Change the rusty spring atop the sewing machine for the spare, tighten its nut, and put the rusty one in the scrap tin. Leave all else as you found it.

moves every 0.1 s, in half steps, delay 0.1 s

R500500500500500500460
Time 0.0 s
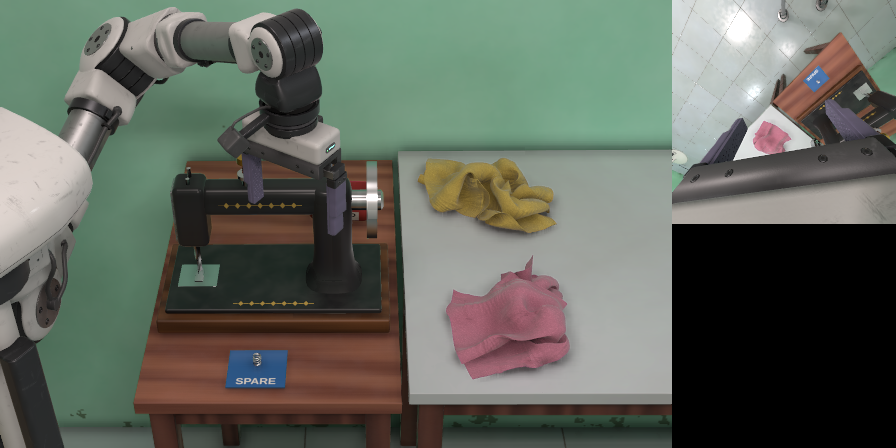C537 R482706527500600500418500558110e425683586

R498502512500502500460
R493508530500506500460
R486514555500508500460e453512522
R479520579500512500460e425508525
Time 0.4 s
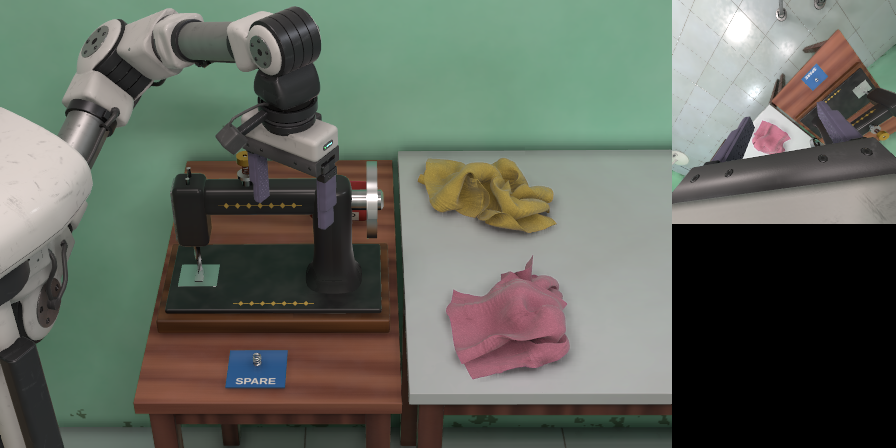C537 R481708532500600500420500561074e421686589

R472524599500514500472e405504524
R472528609500514500500e399506520
R472528613500514500500e405510516
R470528613500516500500e412510509
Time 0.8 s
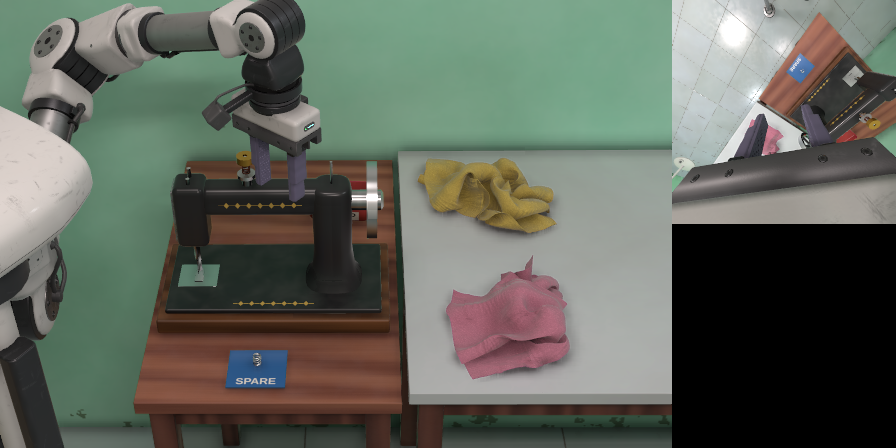C537 R476713553500600500427500568046e401687593

R470528613502516500500e422514507
R470528613502514500500e426508499
R472528613500514500500e436508498
R470528615500514500500e446514498
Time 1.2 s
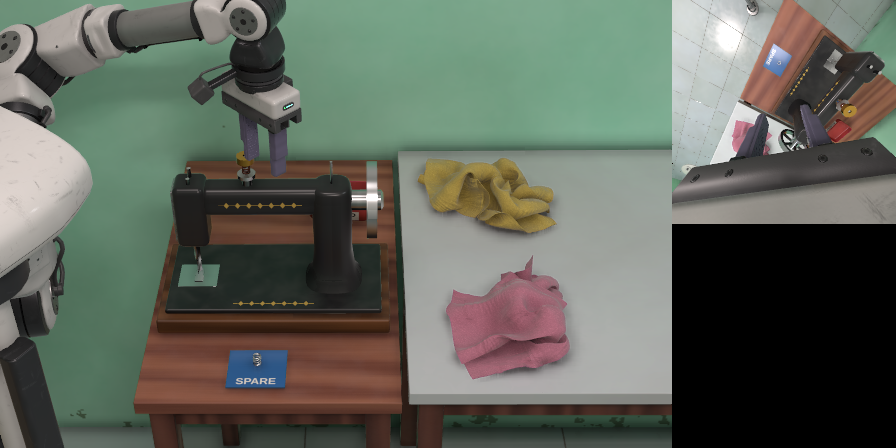C537 R470719576500600500434500575046e386689593

R470528611502516500500e452506496
R472532607502516500500e460510496
R477532589502514500500
R483534567500514500500
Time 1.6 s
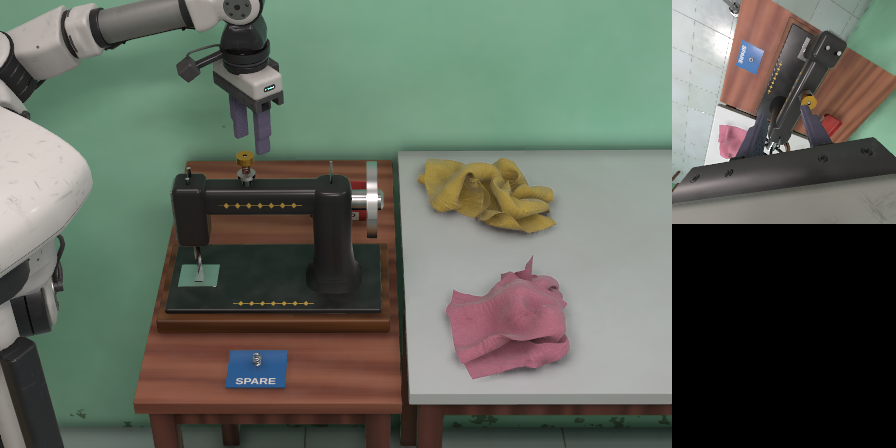C537 R464725597500600500443500582046e378693593

R490530544502514500500
R495524522502514500500
R498518508500510500500
R498512504
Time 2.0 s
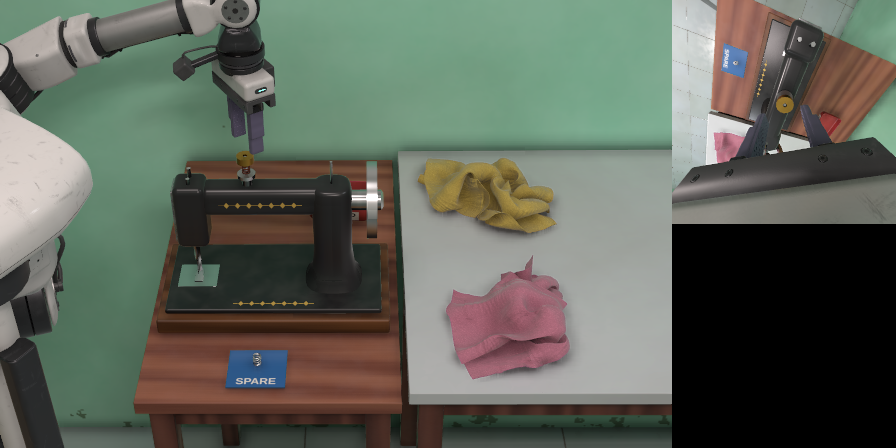C537 R463730603500600500450500587046e377696594

R500508502
hold
hold
R500502498502500500492
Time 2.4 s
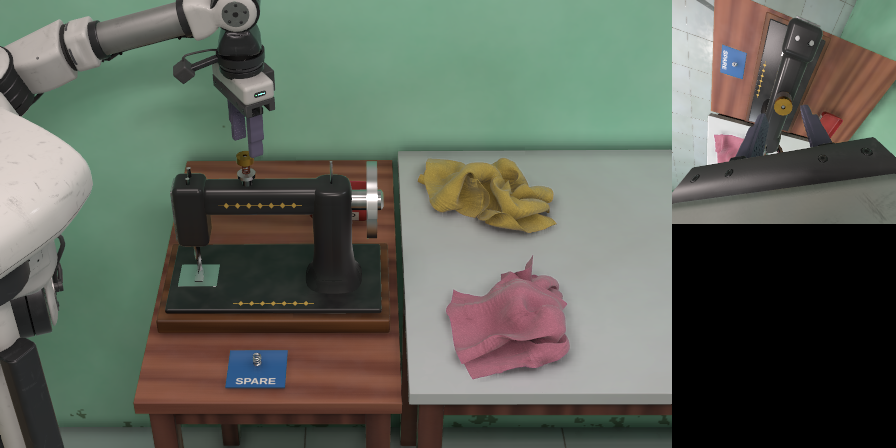C537 R463731604500600500451500587046e376698594

R494514498
R490528496500500500500
R492530498
R496524498
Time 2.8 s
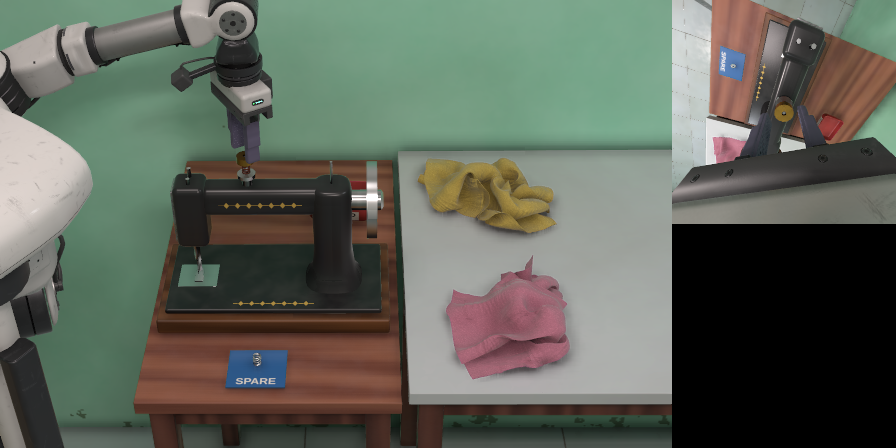C537 R461735603500600500451500587038e374700595

R500514498
hold
hold
R500500500500500500478
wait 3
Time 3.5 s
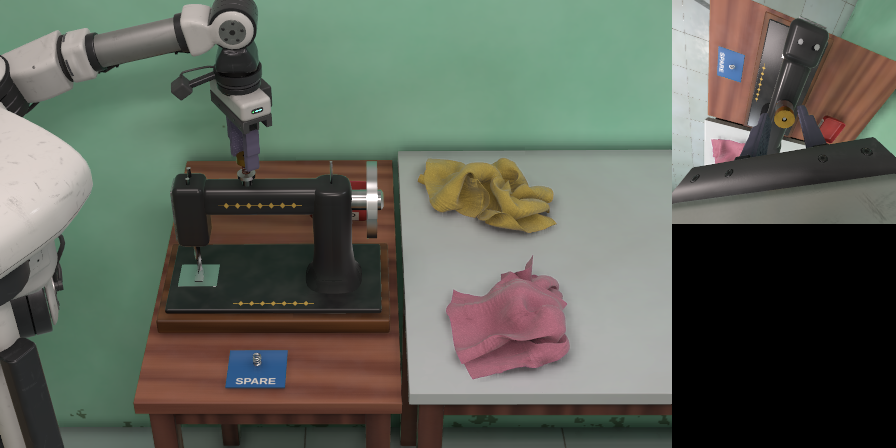C537 R461737603500600500451500587038e374701595

hold
hold
hold
hold
R500500500500462500500
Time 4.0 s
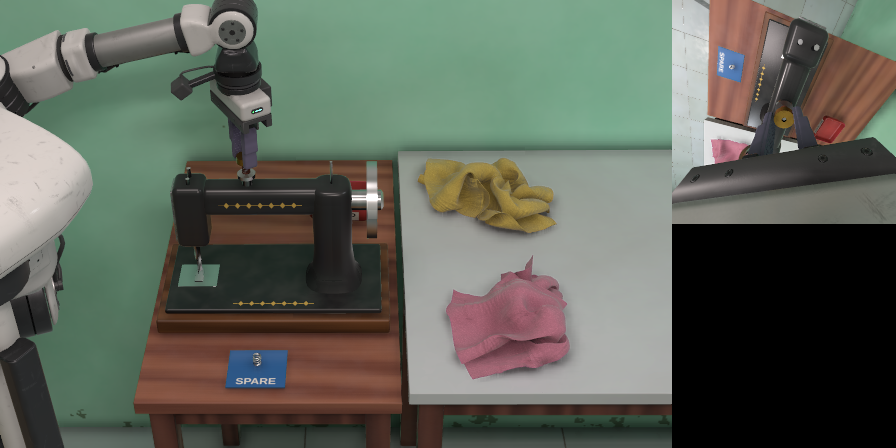C537 R461737603500600500451500587025e374701595

R500498500500422500500
R500498500500394500500
R500498500500386500500
R500498502500382500500e495458486
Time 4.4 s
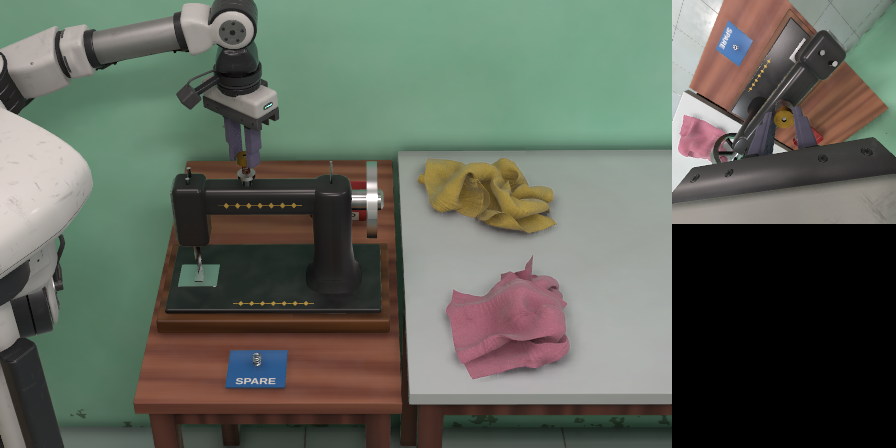C537 R461737603500600500418500557025e373697594

R500498502500382500500
R498496502500380500500
R498496502500380500500e498484492
R498496502500382500500
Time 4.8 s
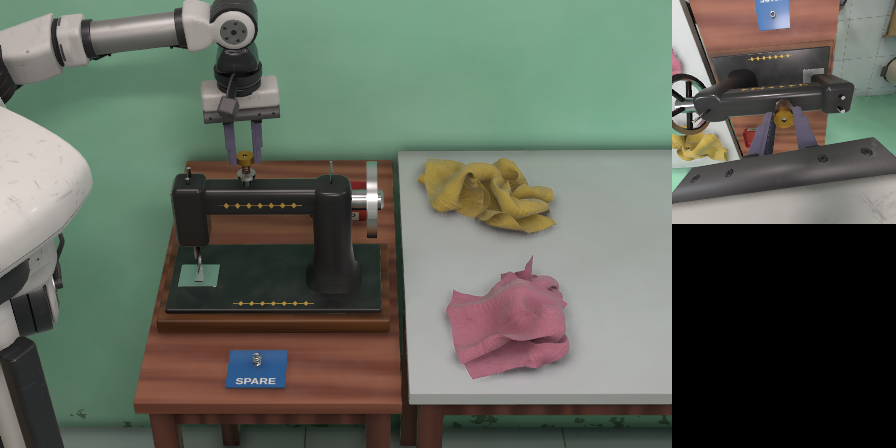C537 R462737603500600500405500468025e372689590

R498496502500382500500e500506502
R498496502500380500500
R498496502500380500500e498504502
R498496500500382500500e498500500
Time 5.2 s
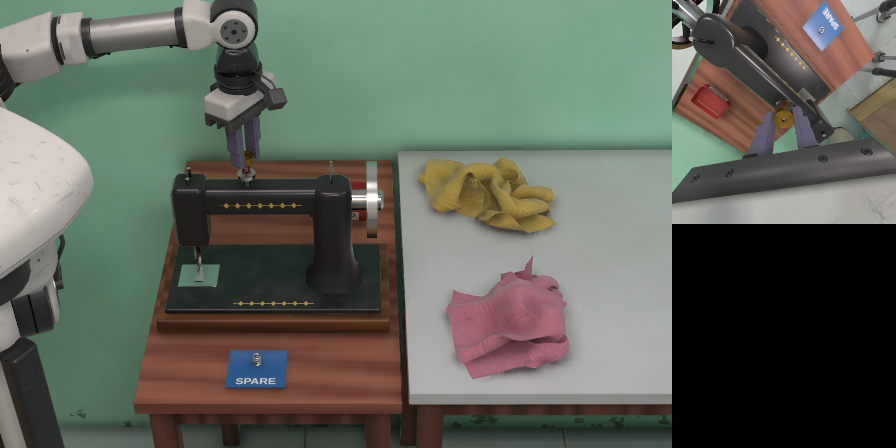C537 R462737603500600500450500413025e372688590

R498496500500382500500e500506502
R498496500500382500500e498498498
R498494500500380500500e500504502
R498494500500380500500e498500500
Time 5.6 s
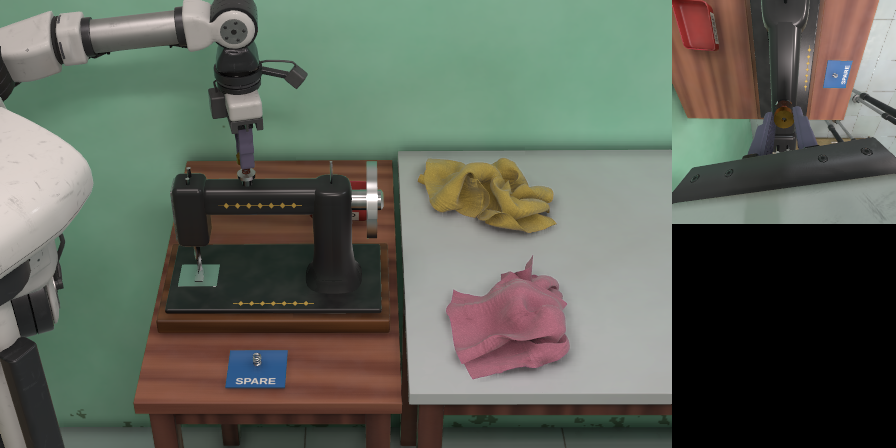C537 R462737603500600500541500409025e372689590

R498494500500382500500e498492496
R498494500500382500500e500496498
R498494500500382500500e500496498
R498494500500382500500e500504502
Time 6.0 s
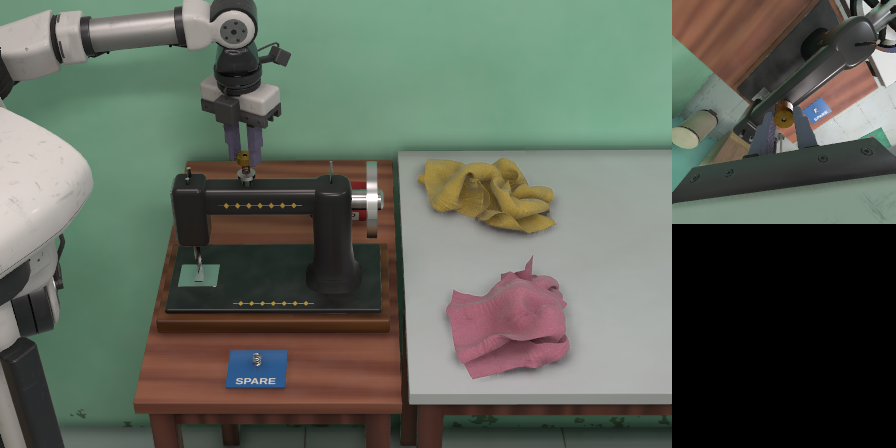C537 R462737603500600500595500469025e372688590

R498494500500380500500e500498500
R498494500500380500500e500504502
R498492500500384500500
R500492500500394500500e500500500
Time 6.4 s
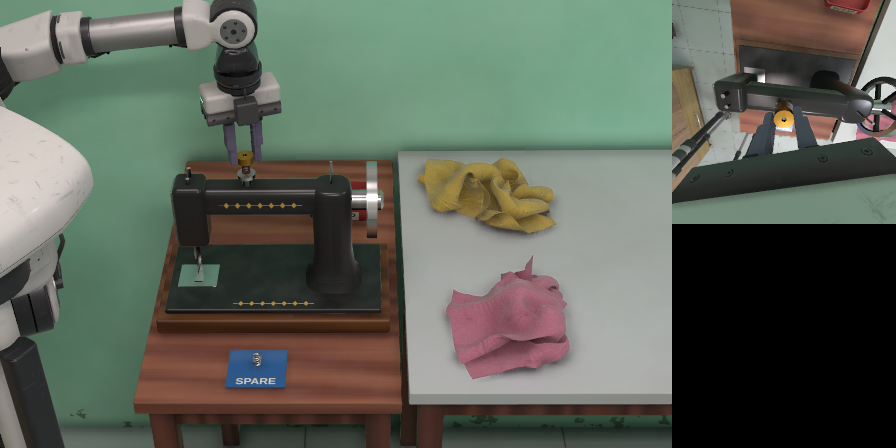C537 R461737603500600500587500549025e372688590

R500492500500408500500e500504502
R500492500500442500500e500504502
hold
hold
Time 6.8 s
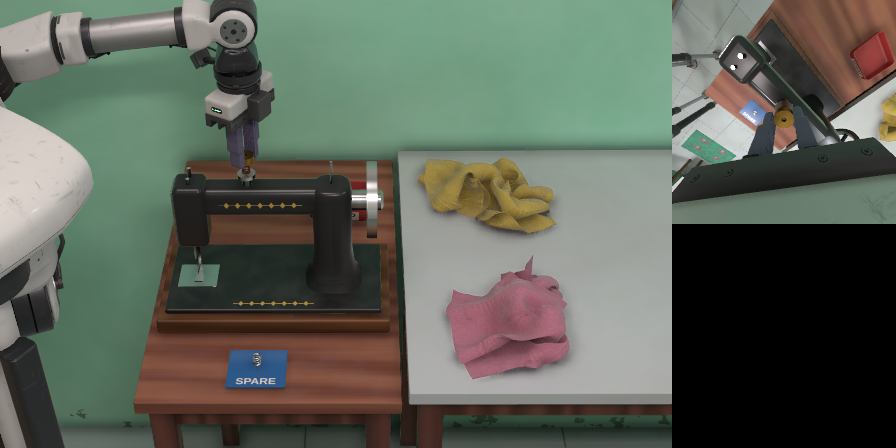C537 R461737603500600500550500587025e372689590

hold
R500500500
hold
hold
hold
R500500500500500500510
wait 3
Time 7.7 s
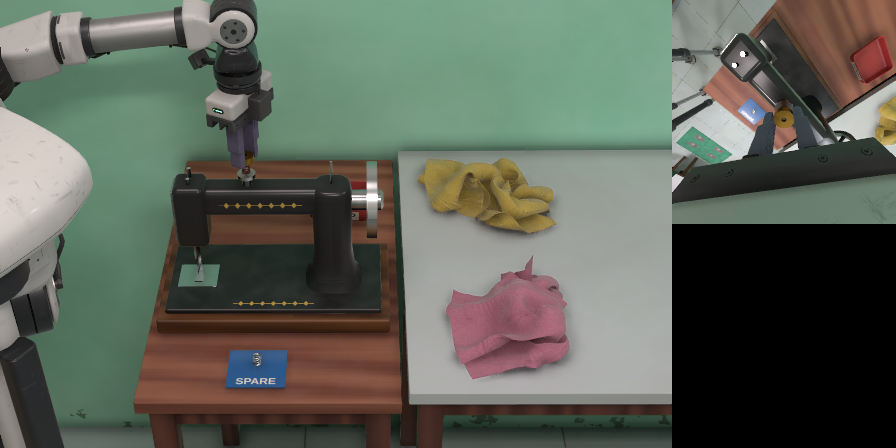C537 R461737603500600500550500587032e373689590

hold
hold
R500498500500514500500
R500496500500550500500
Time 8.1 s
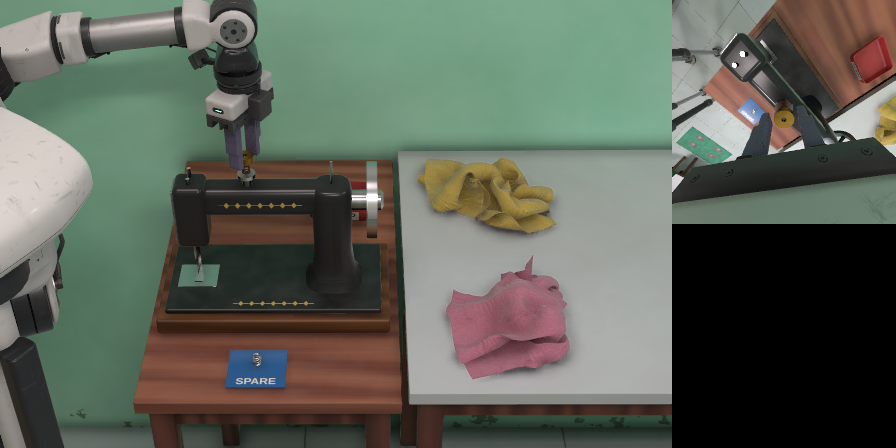C537 R461737603500600500550500587035e373689590

R500494500500586500500
R500498498500608500500
R500500500500614500500e505542516
R500500500500618500500
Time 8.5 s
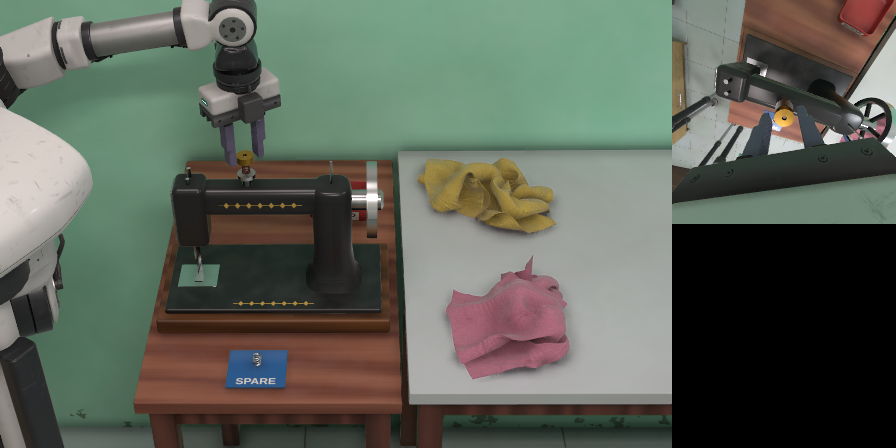C537 R461736603500600500591500542035e373693592

R500500500500618500500e502506502
R500502500500618500500
R500500500500618500500e500500500
R500500500500618500500e500500500
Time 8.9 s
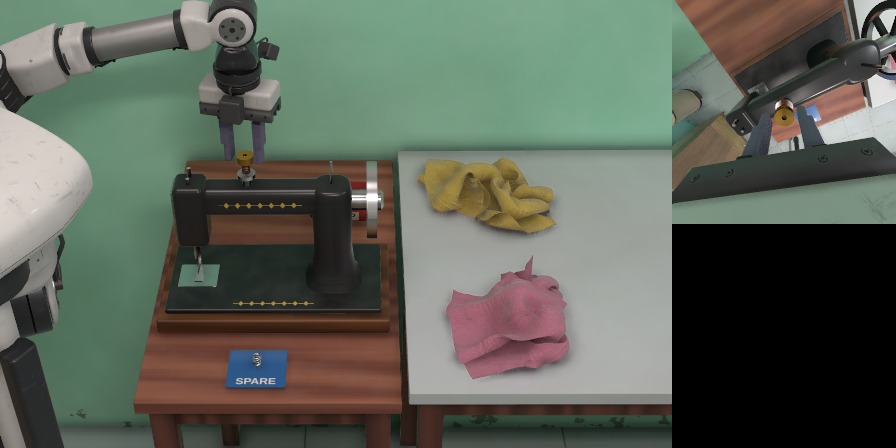C537 R461736603500600500588500452035e374698594

R500500500500618500500e500500500
R500500500500620500500e498494498
R500502500500620500500
R498502500500618500500e498500500
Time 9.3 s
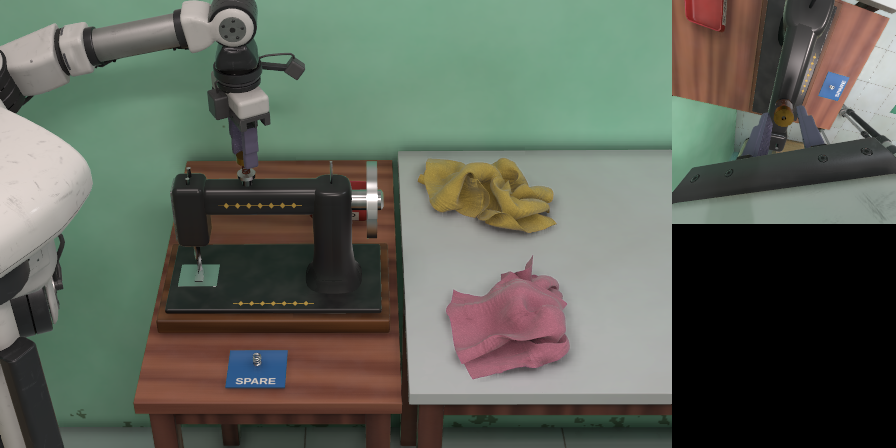C537 R461736603500600500524500403035e373697594

R500500500500618500500e500500500
R500500500500618500500e500500500
R500500500500618500500e500496498
R500502500500618500500
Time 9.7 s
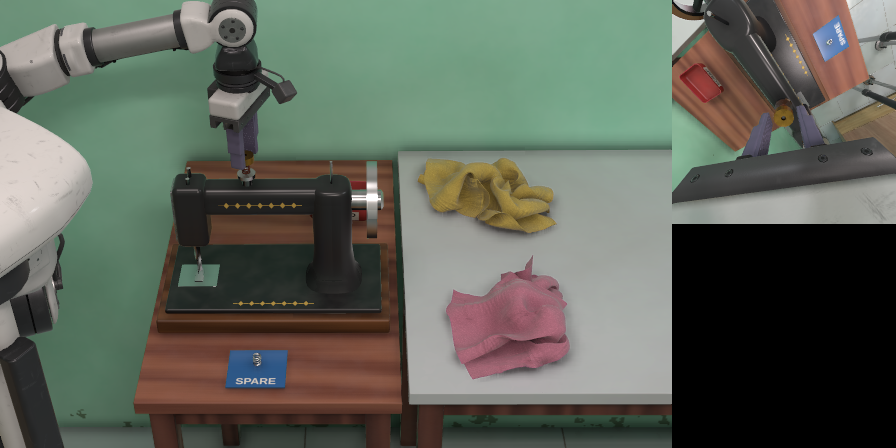C537 R461737603500600500453500412035e373697594

R500500500500620500500e500500500
R500500500500620500500e500498500
R500500500500618500500e500498500
R500500500500618500500e500496498
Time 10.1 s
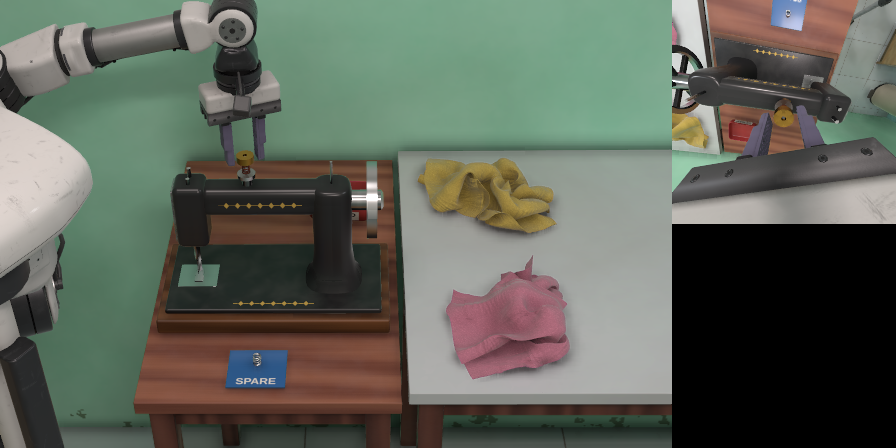C537 R461737603500600500401500485035e373697594

R500500500500618500500
R500500500500618500500e500500500
R500500500500614500500e500496500
R500500500500604500500
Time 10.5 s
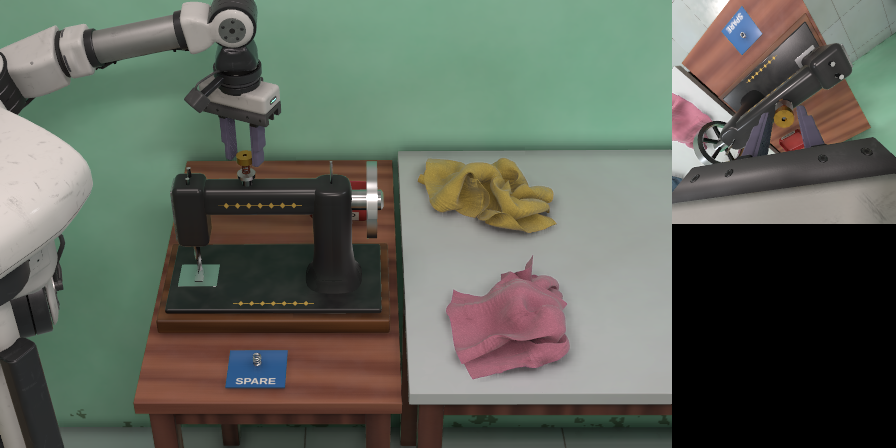C537 R461737603500600500422500563035e373697594

R500502500500582500500
R500502500500546500500
hold
hold
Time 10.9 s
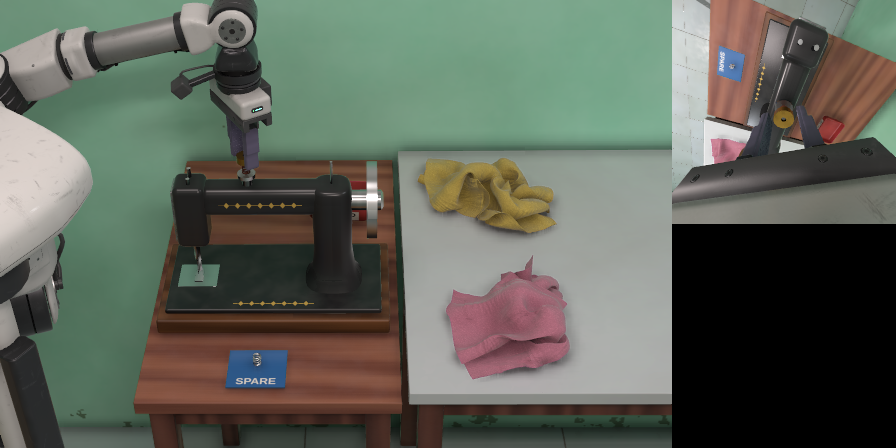C537 R461737603500600500451500587035e374700595

R500500500500500500480
hold
hold
hold
hold
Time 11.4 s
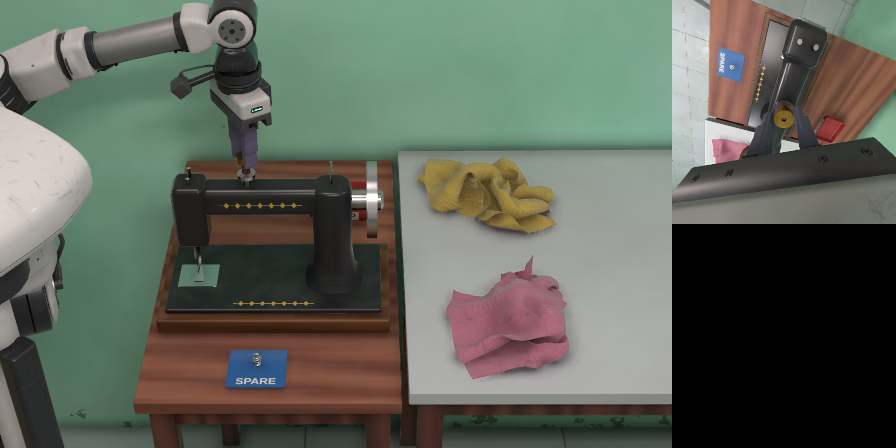C537 R461737603500600500451500587026e374700595

hold
R500500500500486500500
R500500500500450500500
R500498500500414500500e496470490
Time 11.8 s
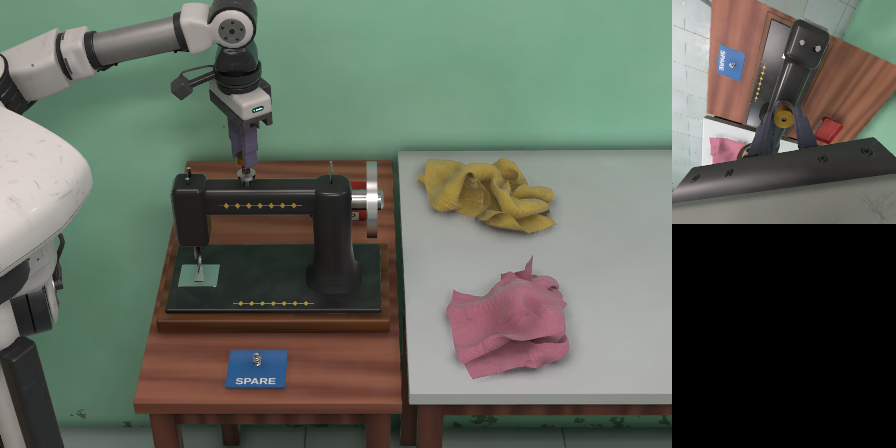C537 R461737603500600500439500579025e374699594

R500498500500392500500
R500498502500384500500
R500498502500382500500
R500498502500382500500
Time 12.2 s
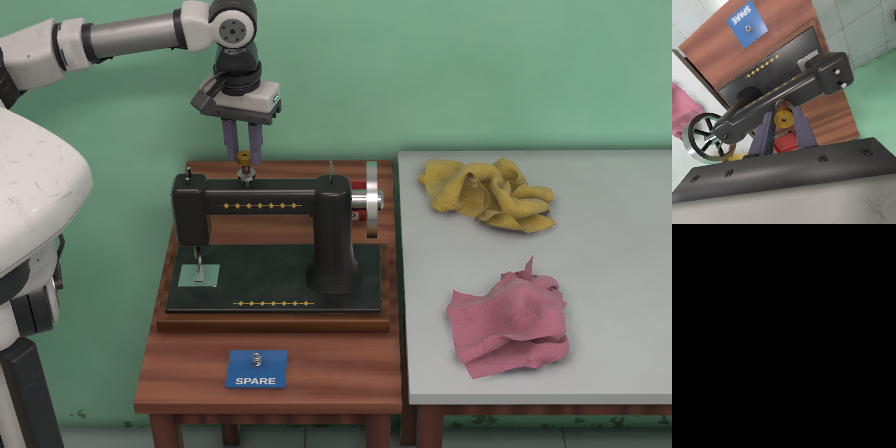C537 R461737603500600500403500523025e373693592

R500498502500382500500e500480492
R498496502500382500500
R498496502500380500500e500502500
R498496502500380500500
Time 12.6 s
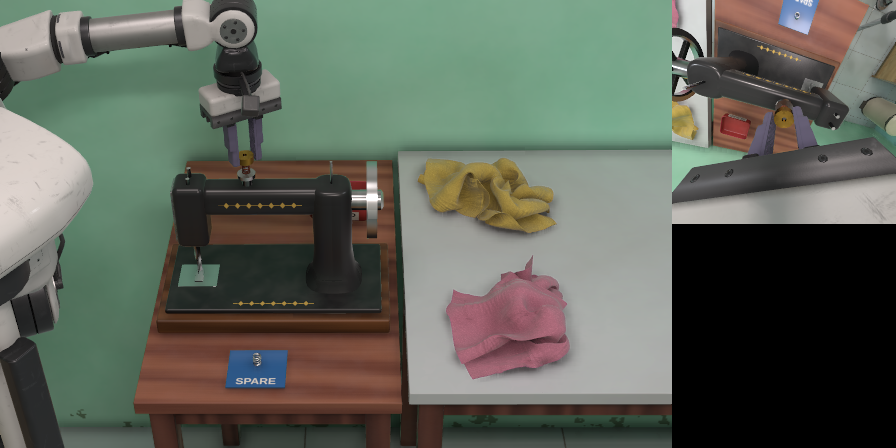C537 R462737603500600500423500436025e372688590

R498496502500382500500e500510504
R498496502500382500500e500498500
R498496500500380500500e500502502
R498496500500380500500e500496498
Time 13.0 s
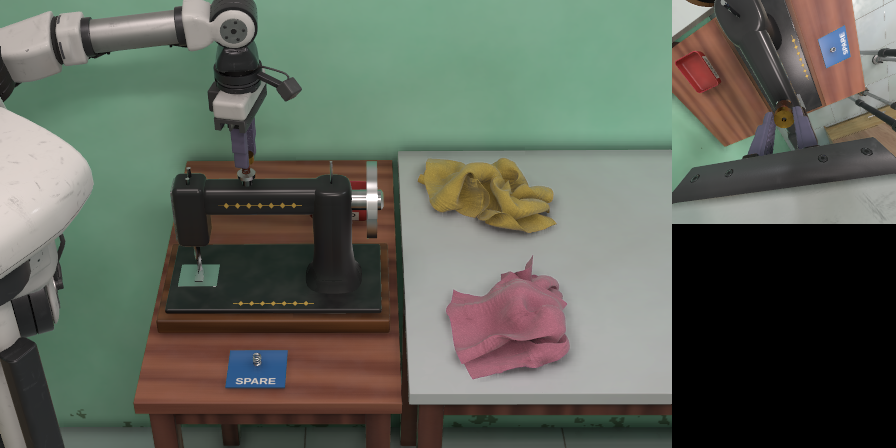C537 R462737603500600500496500400025e372688590

R498496500500382500500e500502500
R498496500500382500500e500500500
R498494500500382500500e498490496
R498494500500382500500e498498500
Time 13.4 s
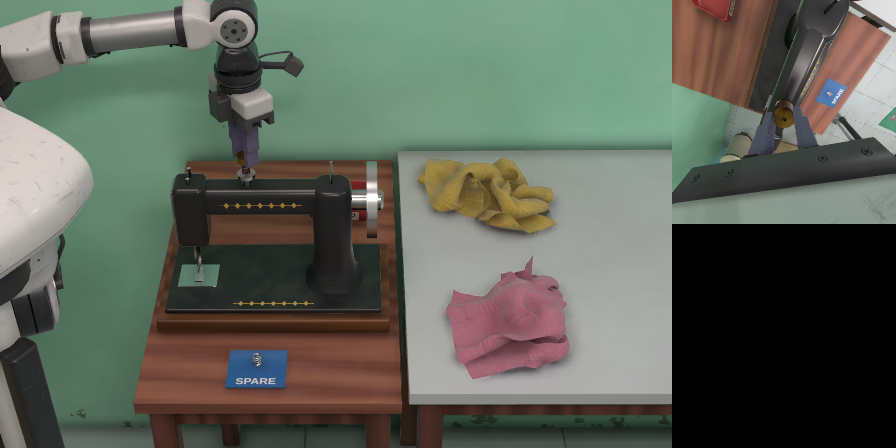C537 R462737603500600500564500423025e373689590

R498494500500380500500e498498498
R498494500500380500500e500504502
R498494500500382500500e498496498
R498494500500382500500e498504502
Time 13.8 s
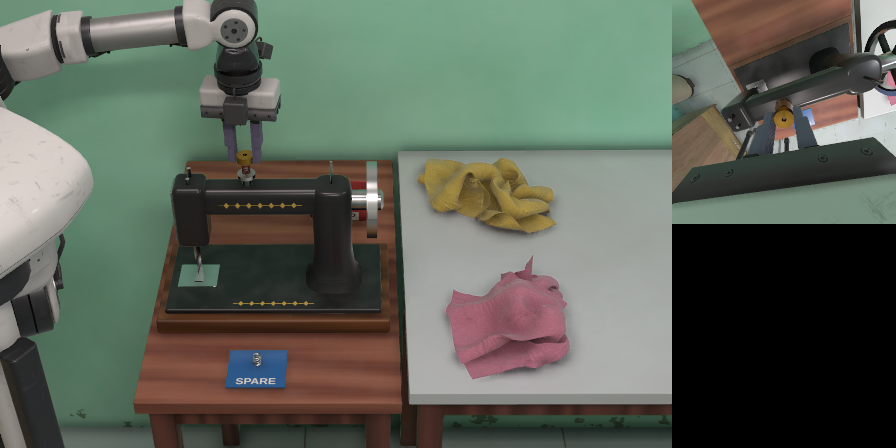C537 R461737603500600500600500506025e373688590

R498494500500382500500e500498498
R500494500500386500500e500506502
R500494500500396500500
R500492500500418500500e498486494
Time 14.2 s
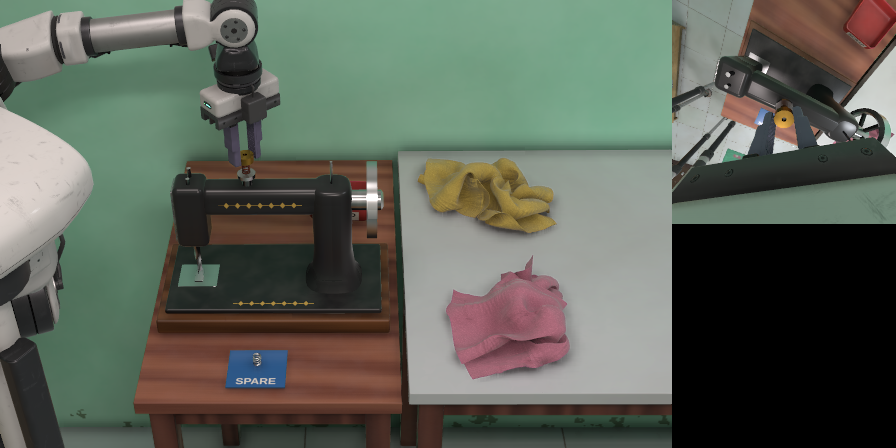C537 R461737603500600500566500575025e373688590

R500492500500454500500
hold
hold
R500500500500500500500
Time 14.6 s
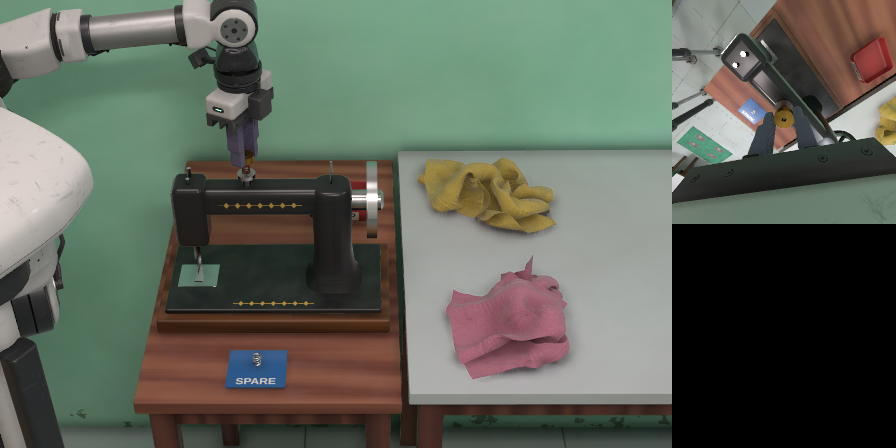C537 R461737603500600500549500587025e373687590

hold
hold
hold
R500500500500500500510
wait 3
R500500500500502500500
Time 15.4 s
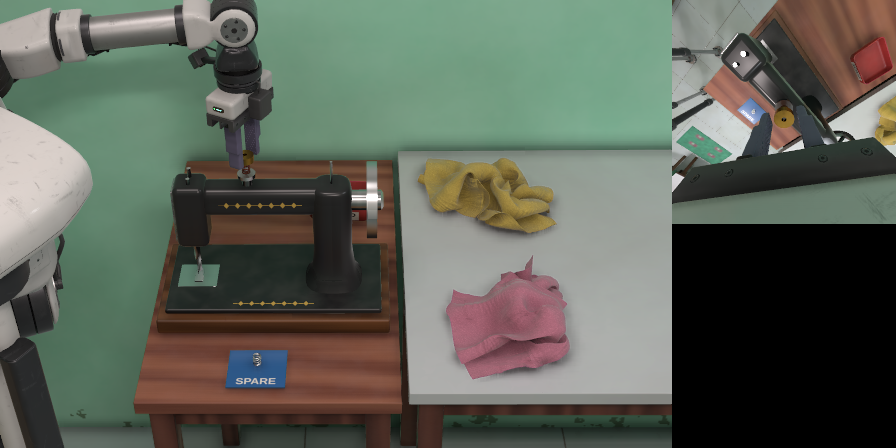C537 R461737603500600500549500587035e373687590

R500498500500526500500
R500496500500562500500
R500496500500594500500
R500498500500610500500
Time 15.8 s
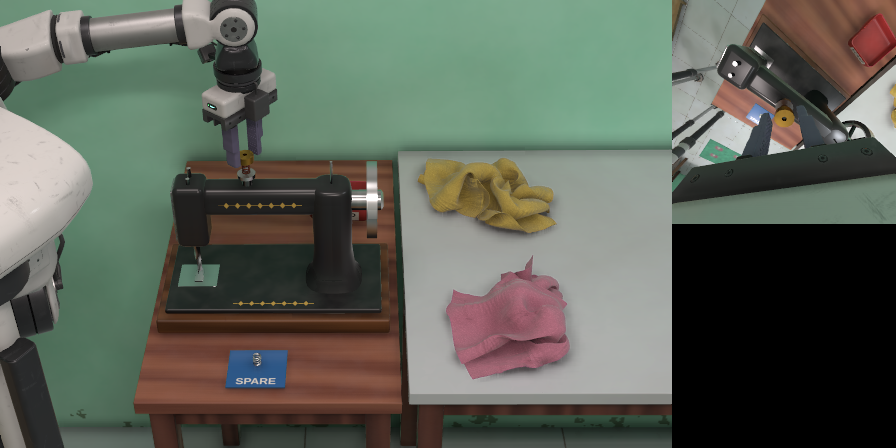C537 R461736603500600500578500563035e373690591

R500500498500616500500e503542516
R500500498500618500500
R500500500500618500500e504524508
R500500500500618500500e500506502
